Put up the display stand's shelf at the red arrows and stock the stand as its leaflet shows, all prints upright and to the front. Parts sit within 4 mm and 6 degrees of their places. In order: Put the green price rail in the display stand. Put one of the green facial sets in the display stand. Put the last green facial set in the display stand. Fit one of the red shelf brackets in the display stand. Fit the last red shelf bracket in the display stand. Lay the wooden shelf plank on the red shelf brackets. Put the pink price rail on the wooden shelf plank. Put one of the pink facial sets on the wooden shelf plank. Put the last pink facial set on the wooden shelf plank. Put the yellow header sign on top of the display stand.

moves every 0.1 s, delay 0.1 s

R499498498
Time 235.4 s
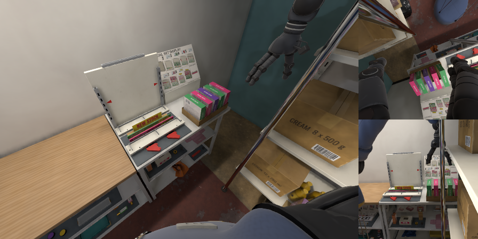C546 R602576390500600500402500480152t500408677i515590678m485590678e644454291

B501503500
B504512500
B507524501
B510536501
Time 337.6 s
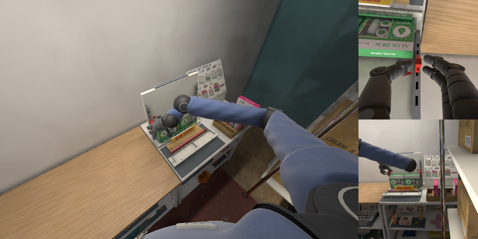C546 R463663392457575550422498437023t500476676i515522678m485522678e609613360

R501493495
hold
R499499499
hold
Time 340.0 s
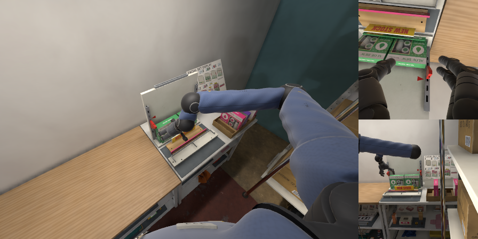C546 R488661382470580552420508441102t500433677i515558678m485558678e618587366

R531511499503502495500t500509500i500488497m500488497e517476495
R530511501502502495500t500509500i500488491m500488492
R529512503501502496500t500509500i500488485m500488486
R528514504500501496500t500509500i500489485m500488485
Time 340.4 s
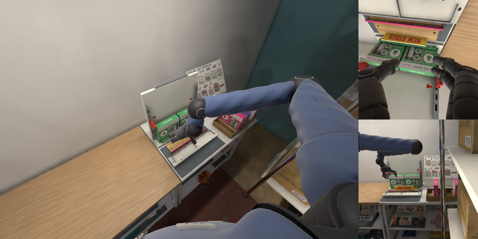C546 R502666382477579556419517444076t500444677i515541673m485542673e624577365

R527515504500501496500t500511494i500490491m500489490
R526516504499501496500t500512489i500490496m500490495
R525518504497501496500t500512485i500491499m500491499e527501482
R523520505492501496500t500512487i500493499m500493499
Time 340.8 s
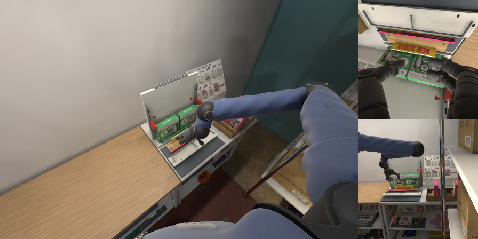C546 R515673385483581556419521445048t500458669i515529661m485529661e634580358

R521521505485500495500t500509492i500494500m500495500
R519522506478500494500t500507497i500495500m500495500
R517524506474500493500t500505499i500496500m500496500
R514526505473500492500t500505500m500497500
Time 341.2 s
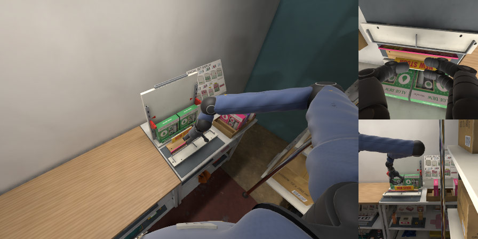C546 R524684387490594533420512441030t500469659i515521660m485522660e638578355

R511528504475500492500t500507500e474494519
R507528503481500493500e473491520
R505528502489500496500t500505500e482502511
R504526500496501498500t500500499i500498499m500498499e491511503
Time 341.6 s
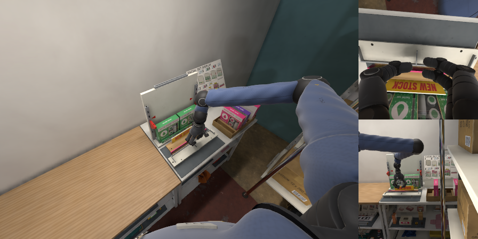C546 R529698388499600502421501439021t500476659i515520660m485520660e629576362

R502518498t500503498i500496498m500496498e496510500
R501509499t500501500i500499500m500499500
Rt500504499i500498499m500498499
Rt500501501i500502501m500502501
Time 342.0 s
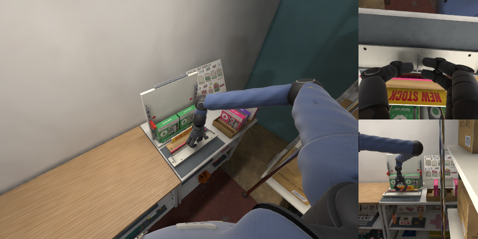C546 R530705389500600500421500439017t500479658i515518659m485518659e626579363

Rt500500501
hold
hold
R499503499
R498508501
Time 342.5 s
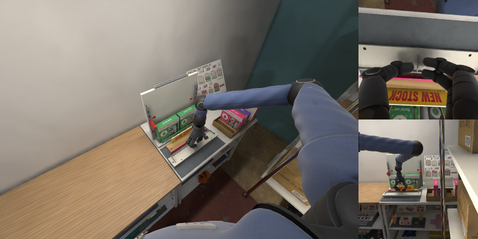C546 R530705389500600500421500439017t500479659i515519660m485519660e627579363

R497512502
R497513502
R498511500
R499508500
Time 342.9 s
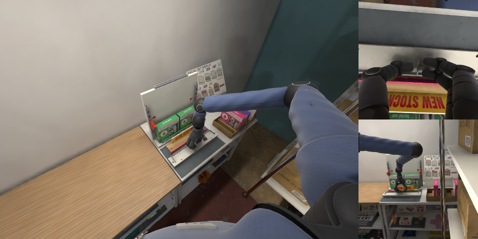C546 R530711390500600500421500439018t500479659i515519660m485519660e625582363

R500507499
R499507498
R499505498
R499503499
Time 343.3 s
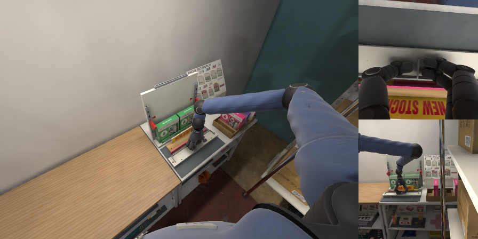C546 R530715390500600500421500439017t500479658i515519660m485519660e624585363

R499504499t500505501i500496501m500496501
hold
Ri500496501m500496501
Rt500503501i500496501m500496501
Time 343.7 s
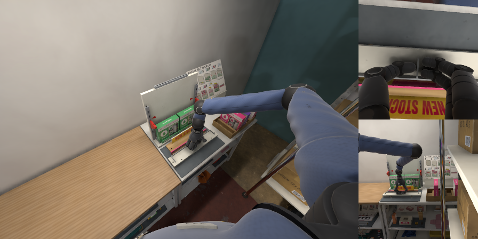C546 R530715390500600500421500439010t500483658i515516659m485516660e624585363

Rt500503501i500496501m500496501
Ri500496501m500496501
Rt500503501i500496501m500496501
Rt500500501i500496501m500496501
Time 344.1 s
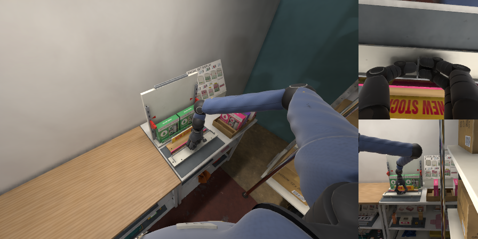C546 R530715390500600500421500439003t500486658i515512659m485512660e624585363

Rt500498501i500499501m500499501
Rt500504497i500497498m500497498
Rt500510494i500494496m500493496
Rt500514492i500490495m500490495
Ri500491496
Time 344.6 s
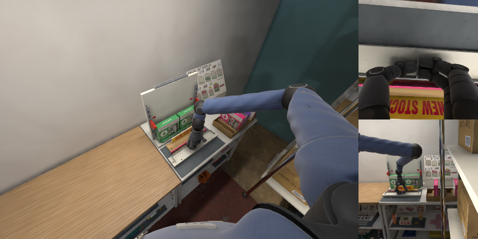C546 R530715390500600500421500439000t500487657i515510658m485509658e624585363

hold
Ri500490496
Rm500490496
hold
R501501499
R501498499
R501494499
R500488499
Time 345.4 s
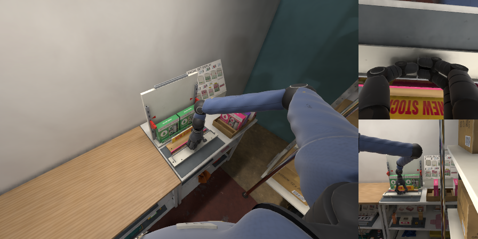C546 R530715390500600500421500439000t500488657i515509659m485509659e624585363

R498480499
R498472498e501484503
R498463498
R497454500
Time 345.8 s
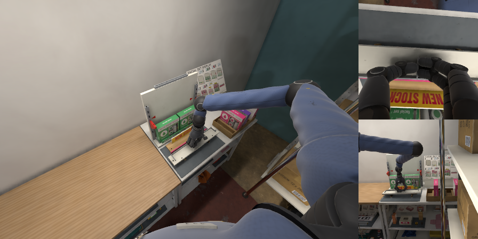C546 R530706390500600501421501439000t500488657i515509659m485509659e625581363

R497449501499499500500
R496449503
R493450506499500500500e499476504
R490450509e496473506
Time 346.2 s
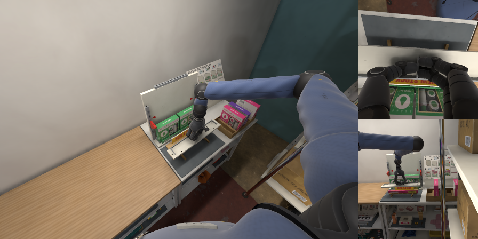C546 R528685391499600500421500439000t500488657i515509659m485509659e628571363

R487451512499500500500
R484454516
R481458520499500500500e483472511
R479462524499500500500e476455513
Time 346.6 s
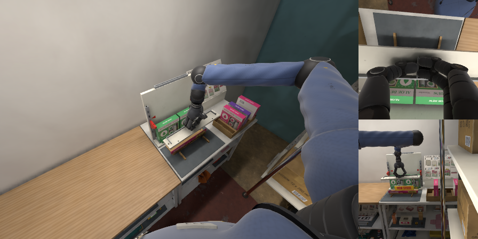C546 R523665397499600500421499439000t500488657i515509659m485509659e625560366

R477467527499500500500e470448514
R474472531e466446513
R472481533e460449512
R471489536500500501500e456464512
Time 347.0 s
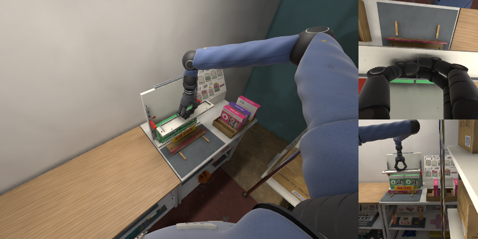C546 R512653410498600498421498439000t500488657i515509659m485509659e612539372

R472497536e460486512
R476504531e467503511
R481507523e474509509
R488505514
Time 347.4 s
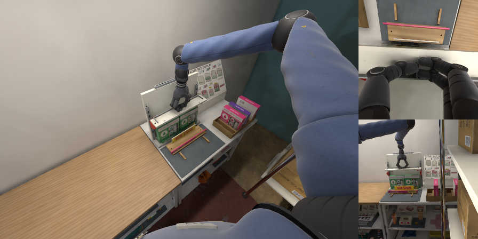C546 R502653425498600497421496439000t500488657i515509659m485509659e594529377

R493502506
hold
hold
hold
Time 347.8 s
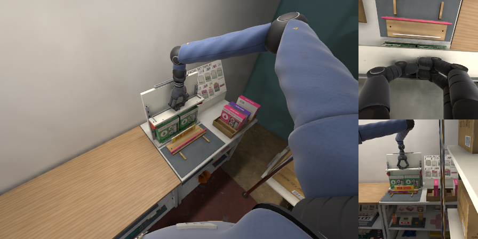C546 R499655428497600498421497439000t500488657i515509659m485509659e590531379

R499498499
hold
R498500500
R498501501
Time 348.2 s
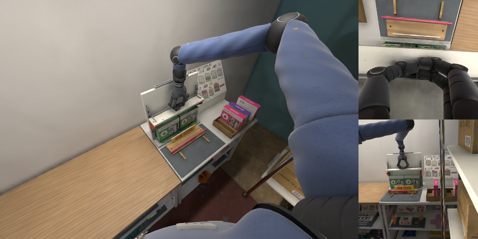C546 R499655429497600498421497439000t500488657i515509659m485509659e590531379

R498501502
R497501502500501500500
R497502501
R498503501t500511494i500490494m500490494
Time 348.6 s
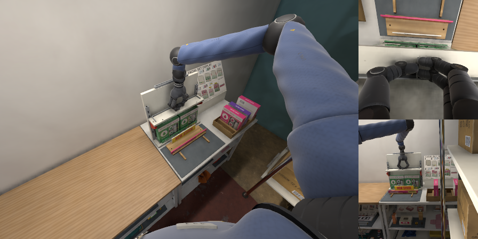C546 R498657430497600498420497440000t500488657i515509659m485509659e588532379

R499503500
R499503499
R499502499
R499502499
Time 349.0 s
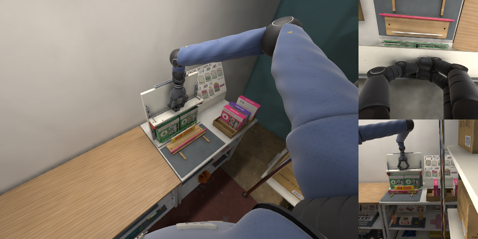C546 R498659430497600498420497440000t500488658i515509659m485509659e588534380

R499503498
R499502498
R499500498
R499498499
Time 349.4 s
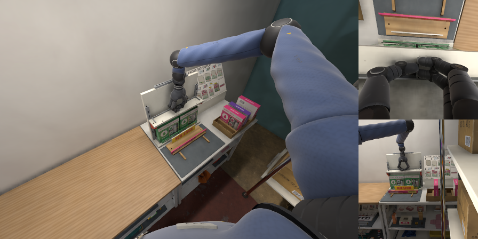C546 R498660431497600498420497440000t500488657i515509659m485509659e588535380

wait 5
R499499498t500506497i500495497m500495497
Rt500501500i500499500m500499500
Rt500498500i500501500m500501500
Rt500497500i500503500m500503500
Rt500496500i500504500m500504500
Rt500493501i500508500m500508500
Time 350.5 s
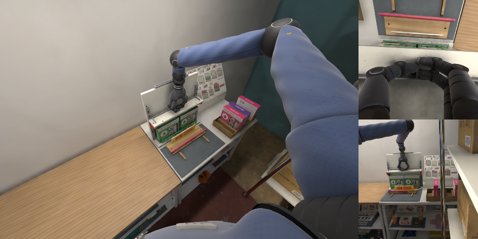C546 R498660431497600498420497440002t500486658i515511660m485511660e588535380

Rt500492501
Rt500493501
Rt500494501
hold
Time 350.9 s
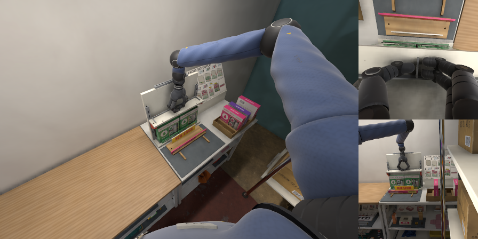C546 R498660431497600498420497440016t500480657i515518660m485518660e588535380

R499494499t500497502
R499484499
R499477498t500502501
R499475498t500504500
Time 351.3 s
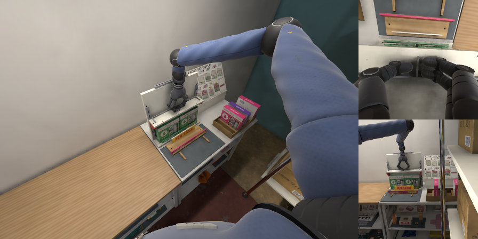C546 R498658431497600498420497440020t500476659i515519660m485518660e588533380

R499481498
R499490499
hold
hold
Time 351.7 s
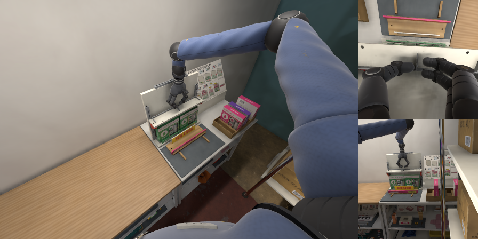C546 R498650431497600498420497440017t500479659i515519660m485518660e589530379

hold
Rt500498503i500503503m500503503
Rt500483514i500518514m500518514
Rt500458521i500544521m500544521
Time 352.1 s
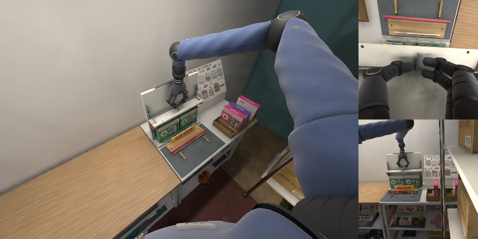C546 R498650431497600498420497440017t500479660i515519660m485519660e589530379

Rt500440515i500558515m500559515
Rt500447504i500552504m500552504
Rt500471498
Rt500486496i500515497m500514497
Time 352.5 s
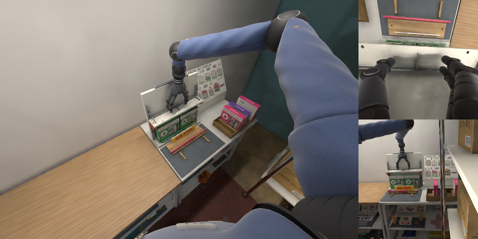C546 R498650431497600498420497440132t500422680i515576681m485576681e589530379

Rt500495498
hold
R501498496t500507500i500491500m500491500
R503498493t500512500i500488500m500488500
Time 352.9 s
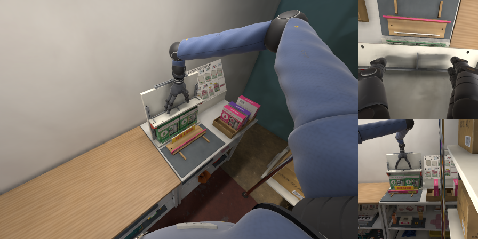C546 R498650431497600498420497440152t500409677i515591678m485590678e589530379

R507498488501501500500t500511500i500489500m500489500
R512498482502504499500t500509499i500490499m500489499
R516498478505508499500t500506500i500489500m500489500e523499493
R516500475509512500500t500506500i500489500m500489500e531499490
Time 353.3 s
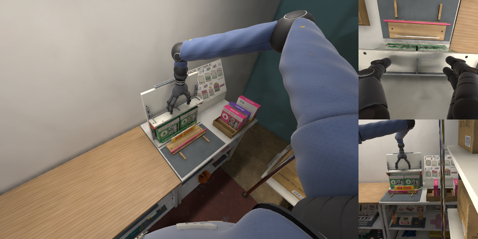C546 R502650426498600500419498442132t500422677i515576678m485576678e594529377

R516502475511515502500t500506500i500488500m500488500
R515505475513517503500t500507500i500488500m500488500
R515507477513518504500t500508500i500489500m500488500
R514510477512519505500t500508500i500488500m500488500
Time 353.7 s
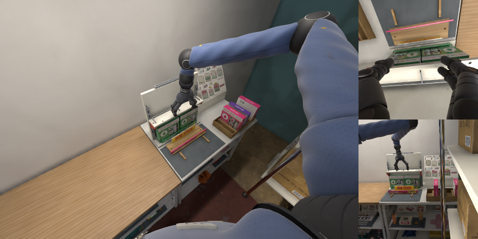C546 R509651417497599517408504461109t500430677i515562678m485561678e608530373

R513512479509521505500t500509500i500488500m500488500
R511515481506522505500t500509500i500488500m500488500e513513496
R510518483504522505500t500509500i500488500m500488500e508514498
R508521485503522505500t500510500i500488500m500488500e504516500
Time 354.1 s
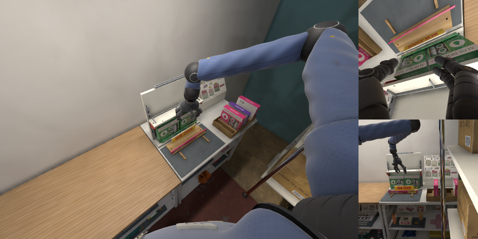C546 R515657409498595532400500492085t500440677i515548678m485547678e615535370

R507522487502523506500t500509500i500488500m500488500
R506523489502523506500t500511500i500488500m500488500
R505524491502522505500t500512500i500488500m500488500
R504525492501522504500t500512500i500488500m500488500
